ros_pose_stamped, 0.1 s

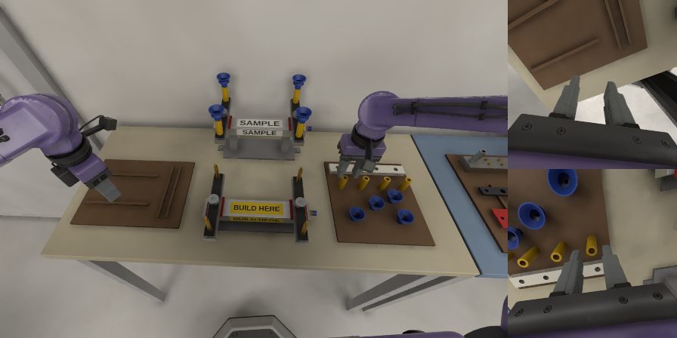R 505 -285 938, -1 0 -100, 11 99 0, 31. L 437 317 1002, 0 0 -100, -64 -77 0, 38. Base. Camera 125 -4 1464, 61 -3 -79, -5 -100 0
right_pose: {position: {x: 0.5046, y: -0.2851, z: 0.9383}, orientation: {x: -0.054, y: -0.999, z: -0.001, w: 0.003}}
right_gripper: {position: 0.0307}
left_pose: {position: {x: 0.4369, y: 0.3171, z: 1.0021}, orientation: {x: 0.940, y: -0.340, z: 0.002, w: 0.001}}
left_gripper: {position: 0.0375}
base: {forward: 0.0000, left: 0.0000, turn_left: 0.000}

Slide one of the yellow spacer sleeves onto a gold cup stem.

right_pose: {position: {x: 0.5052, y: -0.2865, z: 0.9333}, orientation: {x: -0.048, y: -0.999, z: -0.001, w: 0.002}}
left_pose: {position: {x: 0.4369, y: 0.3173, z: 1.0020}, orientation: {x: 0.940, y: -0.340, z: 0.002, w: 0.001}}
